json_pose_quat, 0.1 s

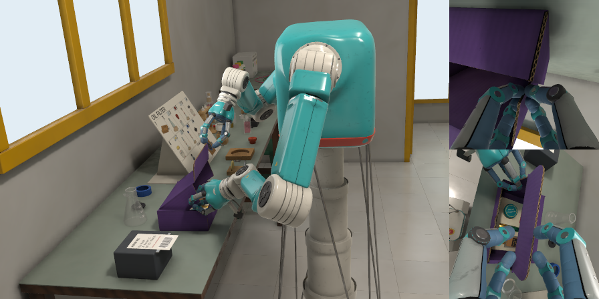R 351 12 229, 34 50 -80, 87 -48 8, 36, tips 0 -25 123, 25 0 123, 0 25 123, -24 0 123. L 378 156 89, 83 -33 -46, -19 61 -77, 5, tips 0 10 123, 8 0 123, 0 -8 124, -10 0 123. Base. Camera -6 1446 685, 20 -93 -31, -98 -19 -8
{"right": {"position": [0.351, 0.012, 0.229], "rotation": [0.129, -0.810, -0.492, -0.291], "gripper": 0.036, "thumb": [0.000, -0.025, 0.123], "index": [0.025, 0.000, 0.123], "middle": [0.000, 0.025, 0.123], "ring": [-0.024, 0.000, 0.123]}, "left": {"position": [0.378, 0.156, 0.089], "rotation": [0.394, -0.281, 0.806, -0.340], "gripper": 0.005, "thumb": [0.000, 0.010, 0.123], "index": [0.008, 0.000, 0.123], "middle": [0.000, -0.008, 0.124], "ring": [-0.010, 0.000, 0.123]}, "base": [0.000, 0.000, 0.000]}

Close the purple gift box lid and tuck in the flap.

{"right": {"position": [0.366, 0.026, 0.233], "rotation": [0.156, -0.870, -0.431, -0.181], "ring": [-0.025, 0.000, 0.123]}, "left": {"position": [0.378, 0.156, 0.088], "rotation": [0.393, -0.281, 0.806, -0.341], "gripper": 0.000, "thumb": [0.000, 0.009, 0.122], "index": [0.003, -0.002, 0.120], "middle": [0.002, 0.002, 0.118], "ring": [-0.003, -0.002, 0.120]}}
